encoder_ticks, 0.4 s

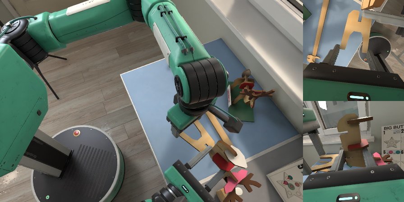R joints 42 5 -23 100 55 -49 161, 707 39 290, 58 82 -1, 82 -58 0, 45. L joints 102 27 -83 86 100 -103 24, 623 114 283, -2 1 -100, -59 -81 1, 70. Torso joints 577. Base. Camera 612 -102 798, -17 45 -88, 96 26 -6
2521,2109,1784,3184,2671,1496,3875,45,3204,2360,1100,3030,3189,873,2326,70,577,0,0,2048

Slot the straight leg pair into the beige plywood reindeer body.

2521,2109,1784,3185,2671,1495,3876,35,3211,2344,1088,3002,3192,878,2313,60,576,0,0,2048
